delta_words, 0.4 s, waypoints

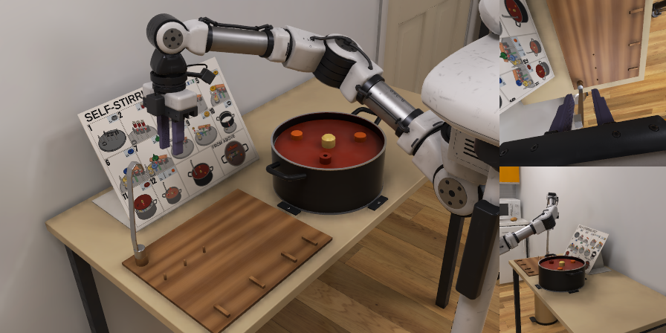R -191 571 973, -9 99 -11, 73 -1 -68, 30. Base. Camera 835, -3 54 84, 100 6 0

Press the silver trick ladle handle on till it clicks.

R left 74 up 12 near 42 tipaway 0 B500500500
